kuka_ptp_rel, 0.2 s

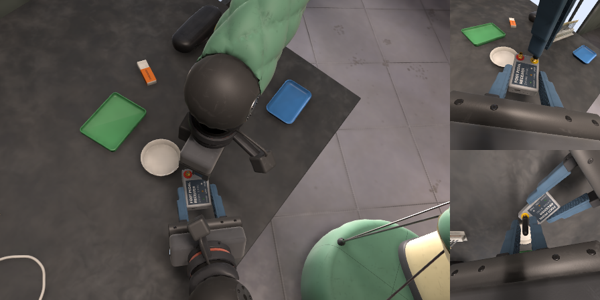R joints -39 133 41 116 116 -70 88, 682 -277 129, 1 1 -100, 61 80 1, 17. L joints 94 24 -98 104 -51 22 -41, 698 -241 89, -7 -91 -41, -100 7 0, 44. Torso joints 461. Camera 785 -44 700, -22 -40 -89, -96 22 14

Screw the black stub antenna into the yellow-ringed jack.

R: PTP_REL {A1 -2.01, A2 -1.51, A3 3.03, A4 0.17, A5 -1.81, A6 -1.91, A7 -21.37}
L: PTP_REL {A1 0.05, A2 0.02, A3 0.02, A4 0.03, A5 0.01, A6 0.01, A7 0.04}
L: GRIP(34.4)
